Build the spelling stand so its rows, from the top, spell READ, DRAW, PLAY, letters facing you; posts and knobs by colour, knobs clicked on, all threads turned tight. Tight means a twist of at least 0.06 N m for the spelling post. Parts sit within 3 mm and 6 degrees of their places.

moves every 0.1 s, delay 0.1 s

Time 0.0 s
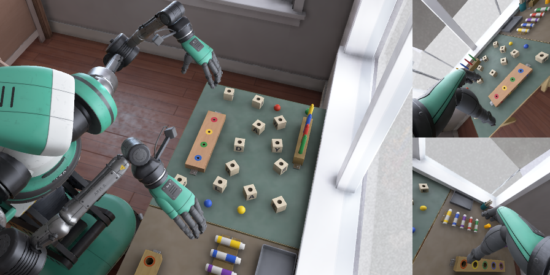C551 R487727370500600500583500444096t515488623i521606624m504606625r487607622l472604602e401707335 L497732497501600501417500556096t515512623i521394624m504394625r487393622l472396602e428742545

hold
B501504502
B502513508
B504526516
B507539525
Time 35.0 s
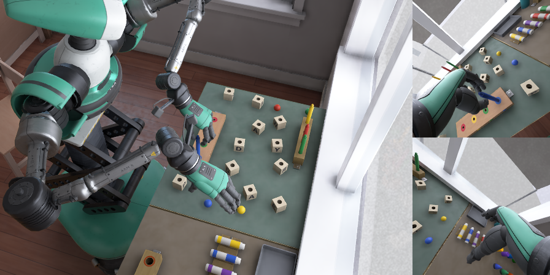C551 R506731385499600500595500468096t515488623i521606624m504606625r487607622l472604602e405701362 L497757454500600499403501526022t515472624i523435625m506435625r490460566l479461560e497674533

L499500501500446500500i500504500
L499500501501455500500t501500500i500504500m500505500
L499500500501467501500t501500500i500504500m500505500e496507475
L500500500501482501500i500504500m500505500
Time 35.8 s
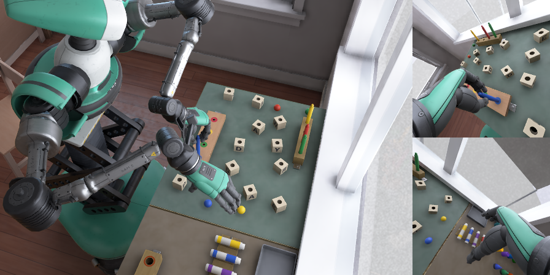C551 R506731386499600500595500468096t515488623i521606624m504606625r487607622l472604602e405701362 L497757454500600500413500451009t515469625i523445625m507446626r490460566l479461560e494677517

L500500499500528500500t500495499i500501499m500503499
L500500500500541500500t501490497i499503498m500506498r500500498l500499498e504491531
L500500500500550500500r500500497l501500497
L500499500500555500500t500490497i499504498r500500497l501500497e504495548
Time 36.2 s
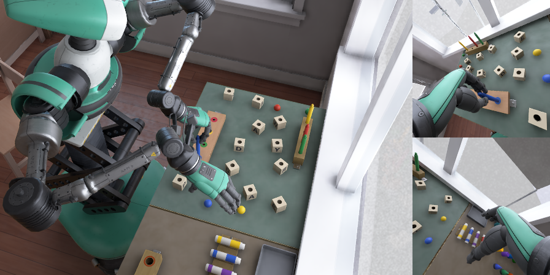C551 R506731385500600500595500468096t515488623i521606624m504606625r487607622l472604602e405701362 L497757454500600500400500492006t516467624i524446625m506447625r490460565l479461559e496675528

L500500500500556500500t499489497i499505498m500505498r500500497l501500497
L499499500500556500500t499487496m499506497r500500497e501504552
L499500500500554501500t499485496i498506498m499507497r500500497l500500498
L500500500499550501500t499484495i498507497m499508496r500500497l500500498e497506537
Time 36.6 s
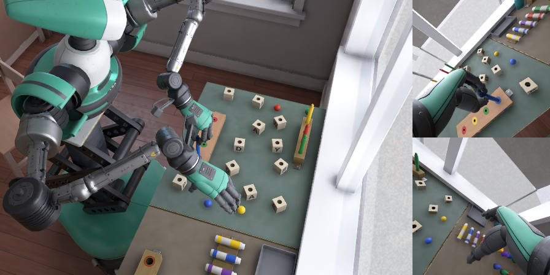C551 R506731385500600500595500468096t515488623i521606624m504606625r487607622l472604602e405701362 L497757454501600500418500557005t517466624i524446625m506447625r490460561l479461555e497675543

L500500501499546501500i498508497l500500498e494497525
L500500501499542500500r500499498l500499498
L500500500500538500500l500499498
L500499499499535501500e509531513
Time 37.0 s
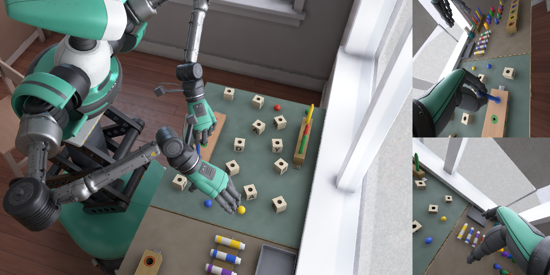C551 R506731385500600500595500468096t515488623i521606624m504606625r487607622l472604602e405701362 L496757454501600500470500595004t517465624i523446625m506447625r490460558l479460553e496675554

L500499499499537501500t498486495r499499499l500499499e514552513
L500499500500541501500e515564507
L500500501500544500500
L500500501500549500500t498485494i499507497r500499499
